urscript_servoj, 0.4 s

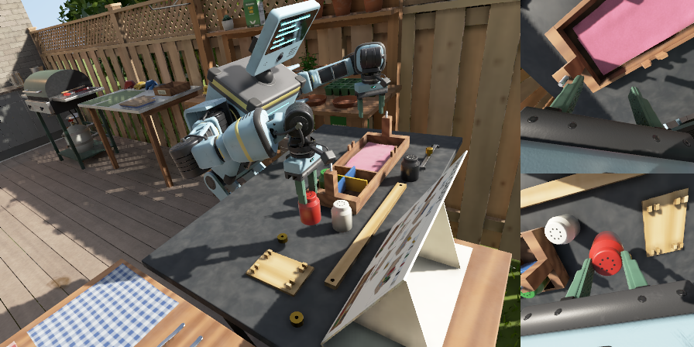R joints 132 57 -84 89 95 -104 32, 548 -383 957, 1 0 -100, 0 -100 0, 42. L joints 134 45 -81 109 103 -103 20, 478 209 969, 0 1 -100, -71 -70 0, 70. Torso joints 317. Base. Camera 966 -983 1425, -61 64 -47, 77 62 -17
servoj([2.3113, 1.0030, -1.4623, 1.5540, 1.6521, -1.8156, 0.5624]) # right
rq_move(156) # right
servoj([2.3357, 0.7890, -1.4214, 1.8995, 1.7935, -1.8018, 0.3550]) # left
rq_move(93) # left
set_torso([0.317])
set_base([0.000, 0.000, 0.0000])

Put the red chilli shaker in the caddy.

servoj([2.3472, 1.0108, -1.4167, 1.7002, 1.7195, -1.8749, 0.7168]) # right
rq_move(170) # right
